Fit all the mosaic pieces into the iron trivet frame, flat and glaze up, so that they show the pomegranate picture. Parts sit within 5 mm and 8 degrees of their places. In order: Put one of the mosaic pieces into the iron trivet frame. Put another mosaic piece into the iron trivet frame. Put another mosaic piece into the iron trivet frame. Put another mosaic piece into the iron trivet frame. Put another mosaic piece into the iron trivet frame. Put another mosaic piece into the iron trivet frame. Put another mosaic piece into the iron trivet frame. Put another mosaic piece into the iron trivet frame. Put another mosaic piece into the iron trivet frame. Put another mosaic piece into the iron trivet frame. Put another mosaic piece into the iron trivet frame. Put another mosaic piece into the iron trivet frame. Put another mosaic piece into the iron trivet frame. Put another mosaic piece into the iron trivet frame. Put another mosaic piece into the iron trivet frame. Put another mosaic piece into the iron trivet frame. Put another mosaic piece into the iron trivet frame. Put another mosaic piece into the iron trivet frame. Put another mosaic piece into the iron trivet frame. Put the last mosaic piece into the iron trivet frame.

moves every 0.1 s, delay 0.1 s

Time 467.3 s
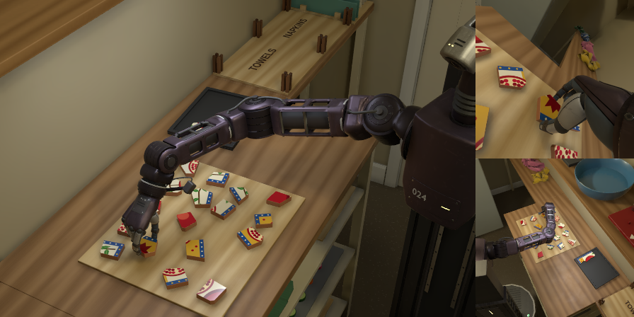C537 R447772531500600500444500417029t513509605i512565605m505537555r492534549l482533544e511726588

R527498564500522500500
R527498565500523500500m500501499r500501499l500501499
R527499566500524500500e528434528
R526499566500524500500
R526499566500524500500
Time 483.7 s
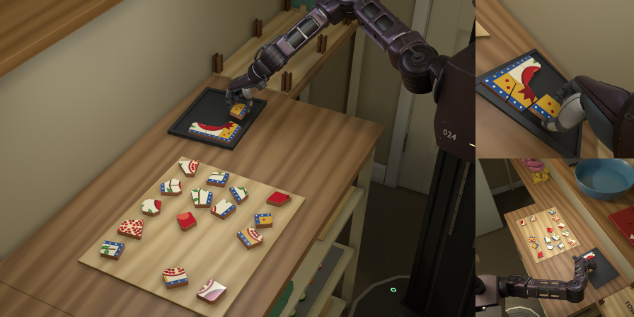C537 R499770667501600500407500538023t512514605i513563606m505538553r492536547l482535543e576692680

R501506498500501500500t502513498
R501513499500502501500
R501514499
R501510499
R501507499
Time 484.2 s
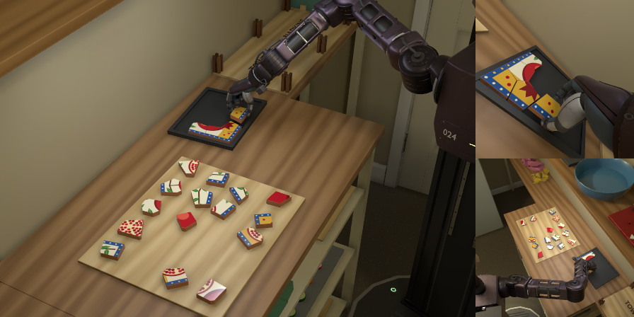C537 R499775667500600500408500539024t513514605i513563606m505538553r492536547l482535543e574694680

R500506499
R500506499
R501505498
R501503497
R501501496
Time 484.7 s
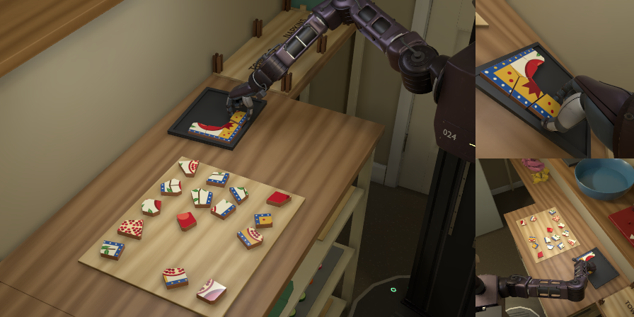C537 R500778667500600500408500539024t513514605i513563606m505538553r492536547l482535543e573695680

R501500496
R501500497
hold
R500500498
hold
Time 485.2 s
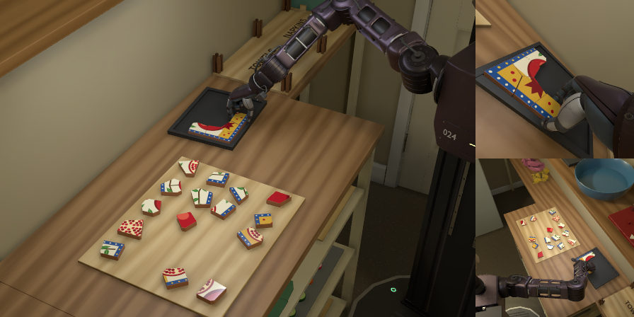C537 R500778666500600500408500539024t513514605i513563606m505538553r492536547l482535543e573696680

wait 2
R501500499500499500500
R501500500t501510498i501491498
R501500500500499500500t500503500i500497500
Rt500499500i500501500
Rt499497500i500503500
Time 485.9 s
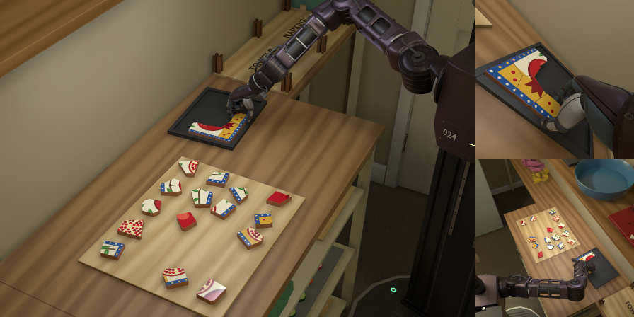C537 R500778666500600500408500538024t514514604i512564605m505538553r492536547l482535543e573696680

Rt499496500i500503500
hold
Rt500497500
hold
R501499499t500498500
R501497499t500498500
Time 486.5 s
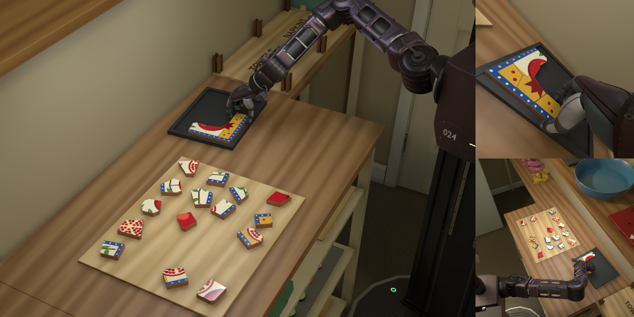C537 R500778666500600500408500538030t513510605i512567606m505538553r492536547l482535543e573696680

R500493499t500499500i500501500m500500501r500500501l500500501
R500489499t500501500m500499504l501498502
R501486497500499500500t499499500i500503500m500499506r500498505l500499502
R504485488501495499500m500499506r500499503l500499504
R506485476502489499500m500500505l500499504
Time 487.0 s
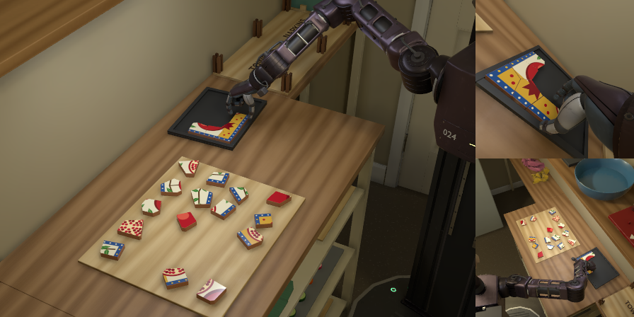C537 R500774666500600500407500537031t513509605i512569606m505537558r492535550l482534545e574694680

R510487459504481499500r500498503l500500503
R514491447505474499500r500498503
R517495436506469499500m500500501l500500501
R519498430506466499500r500501502l501499502
R519499427506466500500e482510492
